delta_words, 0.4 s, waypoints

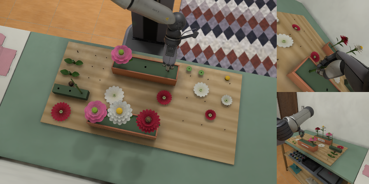R 120 952 442, 0 100 -1, -22 -1 -98, 0, tips 13 31 104, 19 42 104, 5 42 103, -9 36 47. Base. Camera 1859, -1 95 32, 100 1 0

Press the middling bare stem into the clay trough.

R up 20 tipaway 0 open 6t500496500i500504500m500504500r500500500 B500500500
